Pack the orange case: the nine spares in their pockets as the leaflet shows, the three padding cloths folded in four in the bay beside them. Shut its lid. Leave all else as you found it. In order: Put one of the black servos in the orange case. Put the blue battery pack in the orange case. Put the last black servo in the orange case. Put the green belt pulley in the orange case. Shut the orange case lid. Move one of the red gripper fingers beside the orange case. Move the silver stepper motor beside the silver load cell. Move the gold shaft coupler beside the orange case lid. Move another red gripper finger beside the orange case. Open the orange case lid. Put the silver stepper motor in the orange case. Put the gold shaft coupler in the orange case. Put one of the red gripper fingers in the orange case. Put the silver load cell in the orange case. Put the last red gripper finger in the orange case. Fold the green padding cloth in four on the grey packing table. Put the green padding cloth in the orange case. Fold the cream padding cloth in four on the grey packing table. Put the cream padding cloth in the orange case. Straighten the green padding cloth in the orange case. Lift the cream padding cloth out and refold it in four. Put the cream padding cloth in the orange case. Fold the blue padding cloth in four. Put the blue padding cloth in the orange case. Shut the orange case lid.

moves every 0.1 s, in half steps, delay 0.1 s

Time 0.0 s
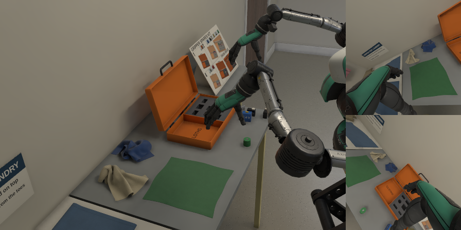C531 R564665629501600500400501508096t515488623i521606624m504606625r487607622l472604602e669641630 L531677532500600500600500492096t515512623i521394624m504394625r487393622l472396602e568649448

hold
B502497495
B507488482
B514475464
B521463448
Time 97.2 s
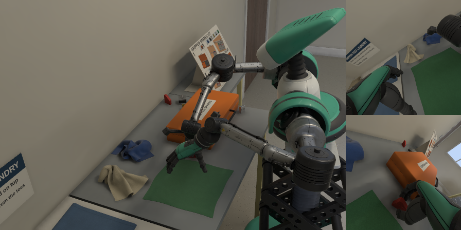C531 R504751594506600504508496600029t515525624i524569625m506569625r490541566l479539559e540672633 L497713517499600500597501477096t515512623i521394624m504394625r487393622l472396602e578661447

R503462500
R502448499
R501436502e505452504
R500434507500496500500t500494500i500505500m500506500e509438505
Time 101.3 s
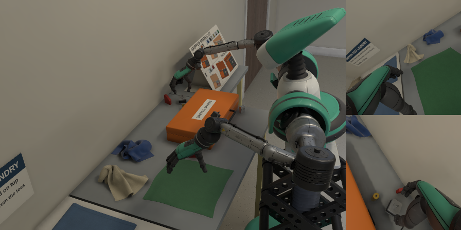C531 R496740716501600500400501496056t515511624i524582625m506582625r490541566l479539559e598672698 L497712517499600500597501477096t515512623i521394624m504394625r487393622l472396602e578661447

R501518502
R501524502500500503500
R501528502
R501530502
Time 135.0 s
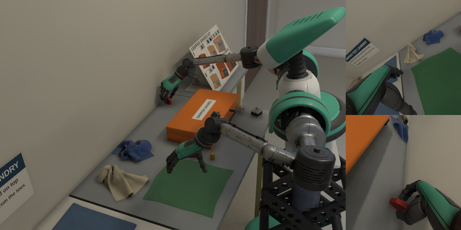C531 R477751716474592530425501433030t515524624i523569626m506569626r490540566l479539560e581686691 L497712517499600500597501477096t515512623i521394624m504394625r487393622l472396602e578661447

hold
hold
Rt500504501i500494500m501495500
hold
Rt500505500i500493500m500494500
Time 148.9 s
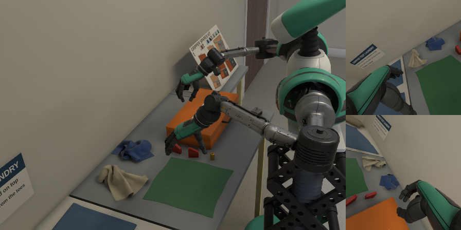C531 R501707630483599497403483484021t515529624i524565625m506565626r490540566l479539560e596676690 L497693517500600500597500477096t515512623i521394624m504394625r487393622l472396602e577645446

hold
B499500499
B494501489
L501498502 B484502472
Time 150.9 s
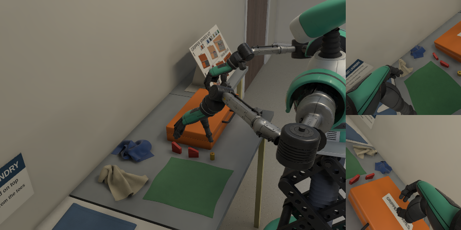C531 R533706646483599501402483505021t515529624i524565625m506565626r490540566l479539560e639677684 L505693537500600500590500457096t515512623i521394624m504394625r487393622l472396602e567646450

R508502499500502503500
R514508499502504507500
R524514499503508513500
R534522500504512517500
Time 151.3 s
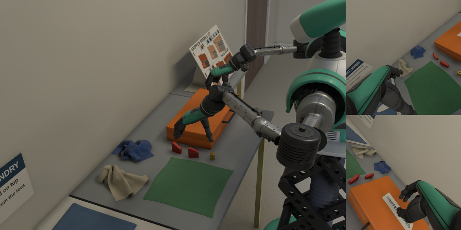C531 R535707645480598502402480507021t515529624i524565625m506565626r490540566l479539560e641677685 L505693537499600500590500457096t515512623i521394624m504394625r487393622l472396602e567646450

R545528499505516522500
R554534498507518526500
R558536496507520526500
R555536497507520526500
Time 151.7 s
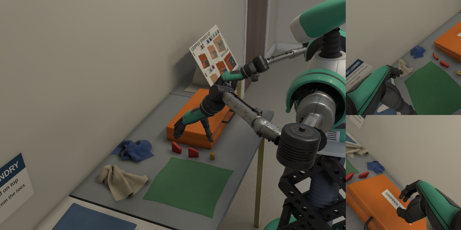C531 R544713645465593509408464516021t515529624i524565625m506565626r490540566l479539560e653677685 L505693537500600500590500457096t515512623i521394624m504394625r487393622l472396602e567646450

R554536498508518528500
R554536498507518529500
R551536498507518526500
R548538499505518525500
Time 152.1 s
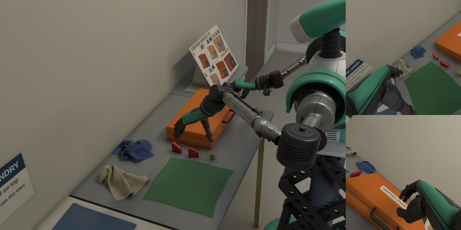C531 R554720645450584519419447526021t515529624i524565625m506565626r490540566l479539560e663677683 L505693537500600500590500457096t515512623i521394624m504394625r487393622l472396602e567646450

R538540501505516522500
R527544502506512518500
R510548503504508511500
R499550504
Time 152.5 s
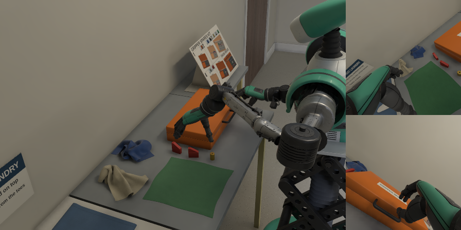C531 R561728645441576527431435531021t515529624i524565625m506565626r490540566l479539560e668682680 L505692537499600500590500457096t515512623i521394624m504394625r487393622l472396602e567646450

R492546506502502501500e489524491
R491540505
R492530504
R495520503
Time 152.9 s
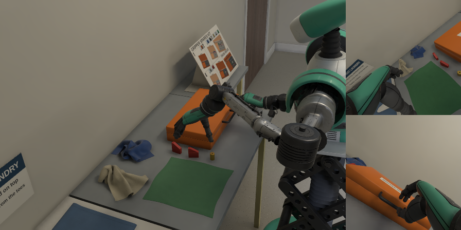C531 R560737646440575529432434531021t515529624i524565625m506565626r490540566l479539560e666687678 L505693537499600500590500457096t515512623i521394624m504394625r487393622l472396602e567646450

hold
R499502502
R500500500
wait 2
R497504500
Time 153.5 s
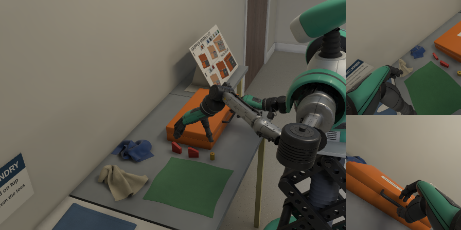C531 R559739646440575528432434531021t515529624i524565625m506565626r490540566l479539560e666688677 L505693537499600500590500457096t515512623i521394624m504394625r487393622l472396602e567646450

R493510502
R488516505
R484520507497502500500
R485518506
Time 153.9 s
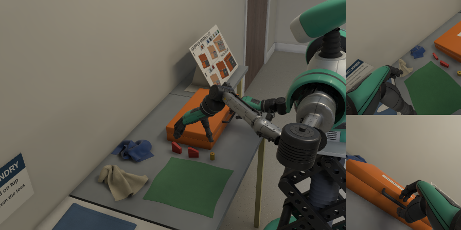C531 R558741647440575528432434531021t515529624i524565625m506565626r490540566l479539560e665690676 L505693537499600500590500457096t515512623i521394624m504394625r487393622l472396602e567646450

R489514504
hold
R497502500
R500500500
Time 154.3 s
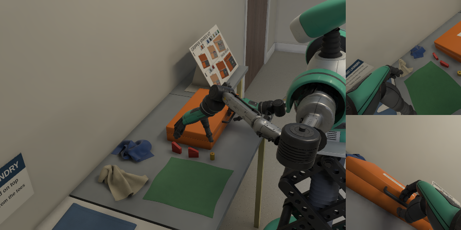C531 R555744648440575528432434532021t515529624i524565625m506565626r490540566l479539560e664692675 L505692537499600500590500457096t515512623i521394624m504394625r487393622l472396602e567646450

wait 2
Rt500504500i500496500m500496499
Rt500507498i500497499r500500499l500500499
Rt500502500i500499500m500497500r500500499
Rt500502500i500499500m500499500r500500499
Rt501510497i499495499m500495498r500500498l500500499
Rt500499500i500500501m500499500r500500501l500500501
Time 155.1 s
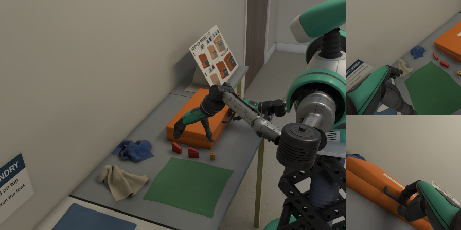C531 R556744648440575528432434532014t515533624i524562625m506561625r490540565l479539559e664692675 L505693537499600500590500457096t515512623i521394624m504394625r487393622l472396602e567646450

Rt501507498i499497499m500495498r500500499l500500499
Rt500507498i500497499m500495498r500500497l500500497
Rt501508498r500500497l501500497
Rr500500497l501501497
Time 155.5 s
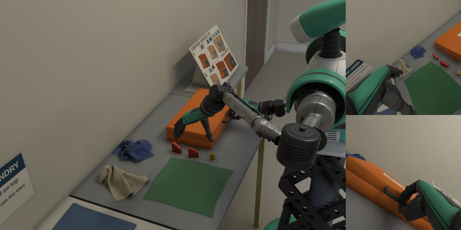C531 R556744648440575528432434532006t516538622i523559624m506559624r490540564l479539558e664692675 L505693537499600500590500457096t515512623i521394624m504394625r487393622l472396602e567646450

Rt500504499m499496499r500500497l501501498
Rt500502499i500499500l500501498
Rt500501500m500497500r500500497l500500498
R500498500t500499501i500501501m500499500r500501498l500501498
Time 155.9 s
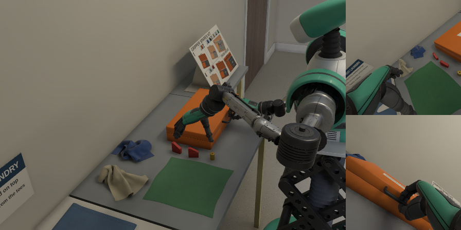C531 R555744648440575528432434532005t516538623i523559624m506558625r490540560l479540555e664692675 L505693537499600500590500457096t515512623i521394624m504394625r487393622l472396602e567646450

R500494500t500498501r500502499l500500499
R500486500501500498500i500502500r500501501l500500501
R497472503500500497500i500499500r500500503l500499502
R495458503500498497500m500499500l500499503
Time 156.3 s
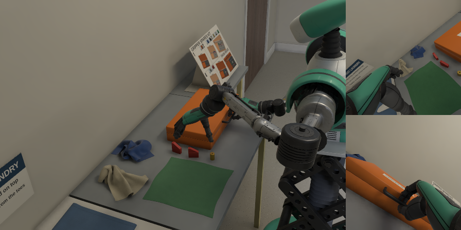C531 R555743648441575528432434532009t515535624i524560625m506558625r490541559l479540553e664692675 L505693537499600500590500457096t515512623i521394624m504394625r487393622l472396602e567646450

R491444505498498496500t499500500i500501501m500503501r500499503
R488436505499500494500
R486444507498500496500i500501500m500503500r500500502l500500502
R492468504r500500502
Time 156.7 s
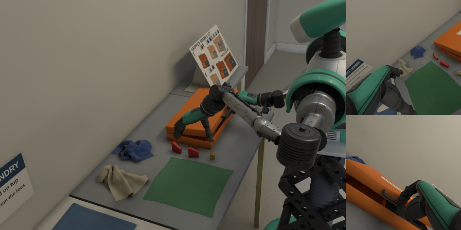C531 R554733649443577527430437532015t515530625i524560626m506559625r490540562l478539556e664687678 L505692537499600500590501457096t515512623i521394624m504394625r487393622l472396602e567646450

Rt500504499
Rt500505499r500500502l501500502
Rt500506498r500500502
R499496502t500506498
R496490502498500499500t500507498
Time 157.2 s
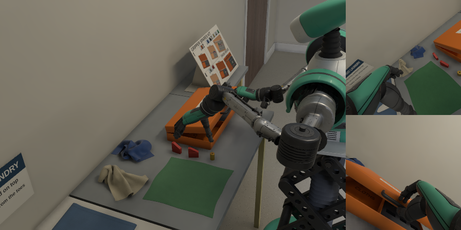C531 R553729649443578527429437533015t515530625i524560625m506561625r490540565l479539559e664686679 L505692537499600500590500457096t515512623i521394624m504394625r487393622l472396602e567646450

R492478504500500497500
R486468507498500496500t499506499
R481456510498500496500
R474448512498500496500t500506499
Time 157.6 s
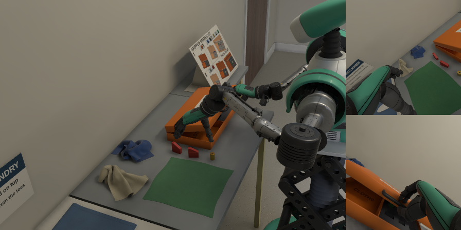C531 R552726650445579526428439533013t515532624i524560625m506561625r490540566l479539559e663685680 L505692537499600500590501457096t515512623i521394624m504394625r487393622l472396602e567646450

R469442516498500496500
R465438517498500493500
R462436518498500493500t500505499
R459438518498500493500
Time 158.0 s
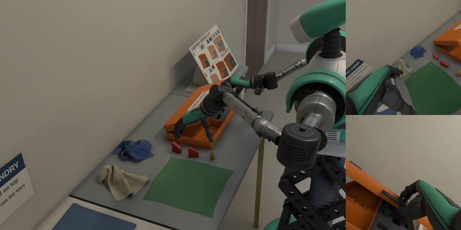C531 R546715653448582525426442534011t515534624i524560625m506561625r490540566l479539559e659682682 L505692537499600500590501457096t515512623i521394624m504394625r487393622l472396602e567646450

R458442519497500495500
R454446521497500495500t500503499
R451448524497500495500t501502499e455494504
R448452524497500495500t501501499
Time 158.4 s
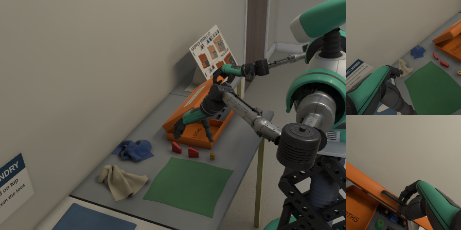C531 R537703656451584523423446535010t514536624i524560625m506561625r490540566l479539559e652682683 L505692537499600500590501457096t515512623i521394624m504394625r487393622l472396602e567646450

R447454526497500495500t501501500
R445458525498500493500t501501500
R441460527498500493500t501501500
R440466528497500495500t500501500
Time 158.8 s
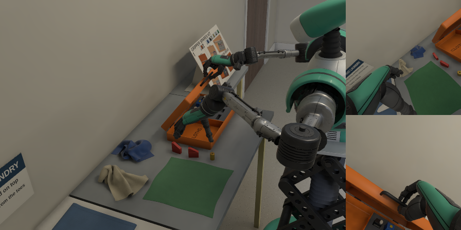C531 R527694662455587521421451537011t515534624i524560625m506561625r490540566l479539559e642681683 L505692537499600500590501457096t515512623i521394624m504394625r487393622l472396602e567646450

R440470528497500495500
R440472528497500495500t501500500
R437474528497500495500
R436480530498500496500e441486487
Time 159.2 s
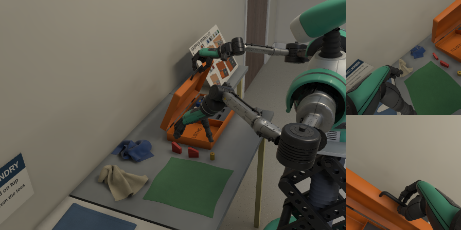C531 R515688667460590519419455538012t515534624i524560625m506561625r490540566l479539559e630681681 L505693537499600500590501457096t515512623i521394624m504394625r487393622l472396602e567646450

R434486529498500496500t500501500e442484485
R435490531498500496500e443484481
R433492530497500495500e444484477
R435498531497502495500
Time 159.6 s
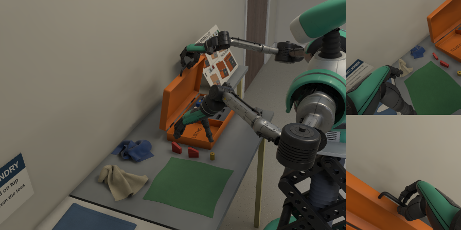C531 R502685673463591517417459538012t515533625i524560625m506561625r490540566l479539559e618678678 L505692537499600500590501457096t515512623i521394624m504394625r487393622l472396602e567646450

R440502528498502496500
R445506525498500496500
R455506520500500497500t499500500
R465506517500500497500
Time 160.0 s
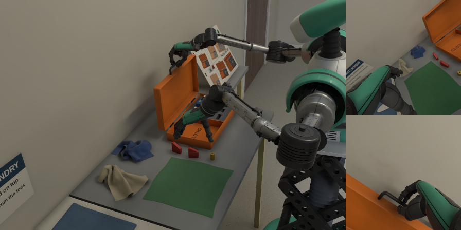C531 R489686679467593515415464539012t515534625i524560625m506561625r490540566l479539559e607675673 L505693537499600500590500457096t515512623i521394624m504394625r487393622l472396602e567646450

R473506514t500499500
R478506510
R482504509500500500500
R485504508
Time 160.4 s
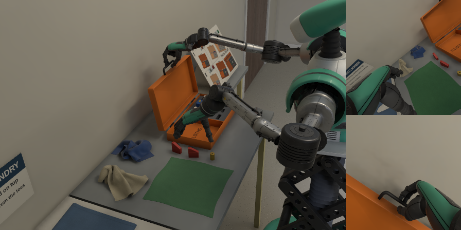C531 R483687682469594515415466539012t515533625i524560625m506561625r490540566l479539559e601672669 L505693537499600500590500457096t515512623i521394624m504394625r487393622l472396602e567646450

R486504507
R488504505500500497500
R491502505
R492502504
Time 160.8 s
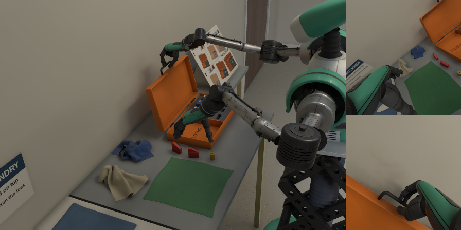C531 R480688684470594515414467539013t515533625i524561625m506561625r490540566l479539559e598671667 L505693537499600500590500457096t515512623i521394624m504394625r487393622l472396602e567646450

hold
hold
hold
Rt500496500i500504500m500504500
hold
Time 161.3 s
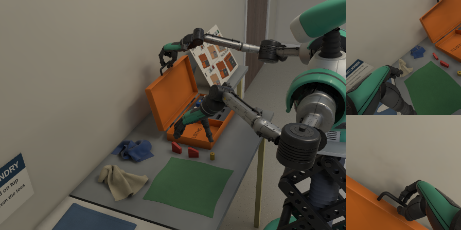C531 R479688684470594514414467539013t515533625i524560625m506561625r490540566l479539559e597670666 L505693537499600500590500457096t515512623i521394624m504394625r487393622l472396602e567646450

hold
hold
hold
hold
R503492500
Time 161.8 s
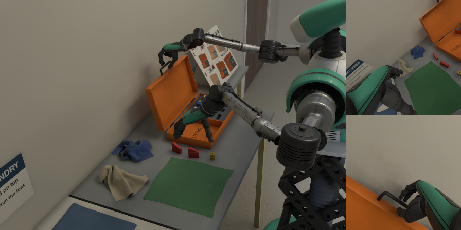C531 R479688684470594514414467540020t515529625i524564625m506565625r490540566l479539559e597670666 L505693537499600500590500457096t515512623i521394624m504394625r487393622l472396602e567646450

R505484497
R512474495
R521470494500498500500t500498500i500502500m500502500
R538468492498494499500t500492500i500508500m500508500
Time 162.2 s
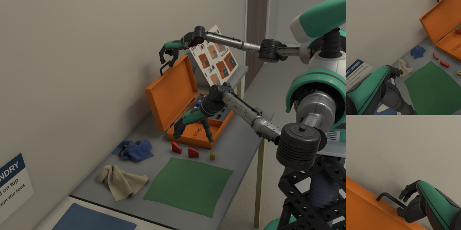C531 R481685683470594515414467539021t515529625i524564625m506565625r490540566l479539559e598670667 L505693537499600500590500457096t515512623i521394624m504394625r487393622l472396602e567646450

R555472491498490496500t500487500i500513500m500513500
R571484489497486495500t500484500i500516500m500515500e557506545
R583496488498482493500i500511500
R590514489498478490500
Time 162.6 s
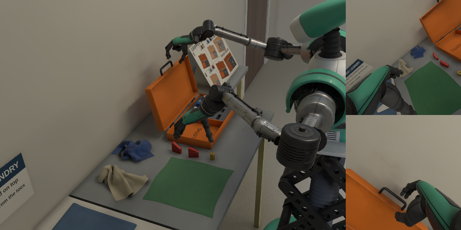C531 R492680681471595511411469533049t515515625i524579626m506579625r490540566l479539559e605671673 L505693537500600500590500457096t515512623i521394624m504394625r487393622l472396602e567646450

R589524491498474490500m500502500
R587538492499470492500
R586544494501468490500
R585550495502468488500
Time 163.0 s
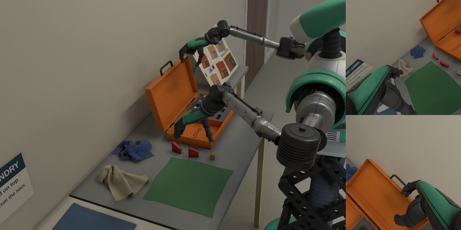C531 R510686679475597506405474517056t515511625i524582625m506582625r490540566l479539559e622674681 L505693537500600500590500457096t515512623i521394624m504394625r487393622l472396602e567646450

R582550496501468490500
R582552496501468490500
R582550496501468490500
R583552494502468491500e582476511
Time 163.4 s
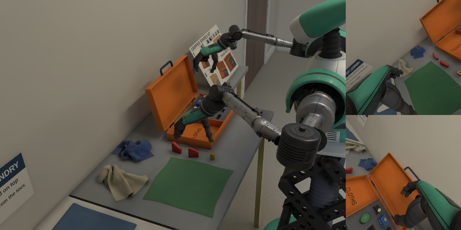C531 R527696678480598503402481495056t515511625i524582625m506582625r490540566l479539559e639675685 L505693537500600500590500457096t515512623i521394624m504394625r487393622l472396602e567646450

R585552495502468491500
R585552495501468490500
R582550496501468490500
R582552496501468490500
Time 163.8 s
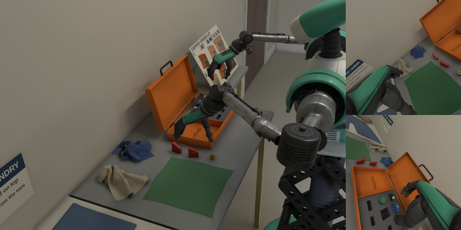C531 R544706676486599500405486474056t515511625i524582625m506582625r490540566l479539559e655670686 L505692537499600500590500457096t515512623i521394624m504394625r487393622l472396602e567646450

R582552496501468490500
R582552496501468490500
R582552496502468491500
R582552496502468491500
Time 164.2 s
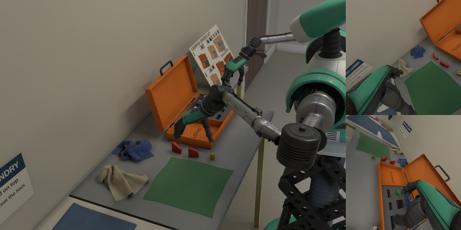C531 R561716675492600499412492453056t515511625i524582625m506582625r490540566l479539559e666662686 L505693537500600500590500457096t515512623i521394624m504394625r487393622l472396602e567646450

R582552496502468491500
R578552495501470490500
R572550495502474491500
R562552494501480493500
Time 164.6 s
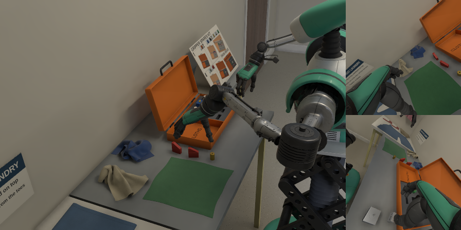C531 R577727673498600499424498435056t515511625i524582625m506582625r490540566l479539559e673653684 L505692537499600500590500457096t515512623i521394624m504394625r487393622l472396602e567646450

R552552494501486496500
R538548495500492497500
R527540496
R517530498
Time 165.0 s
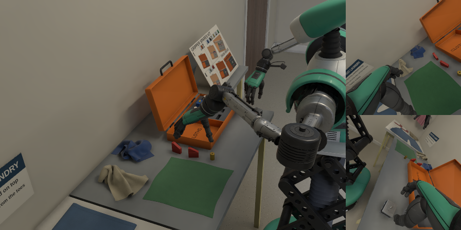C531 R587737672500600500430500429056t515511625i524582625m506582625r490540566l479539559e675650683 L505692537499600500590500457096t515512623i521394624m504394625r487393622l472396602e567646450

R508520499
hold
R500502500
hold
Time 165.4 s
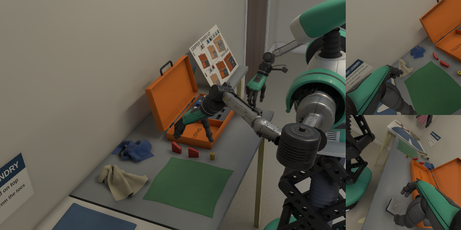C531 R588740672500600500430500429056t515511625i524582625m506582625r490540566l479539559e675650683 L505693537499600500590500457096t515512623i521394624m504394625r487393622l472396602e567646450

hold
R500506500
R500512500
R500524500
R500534500
R500540500
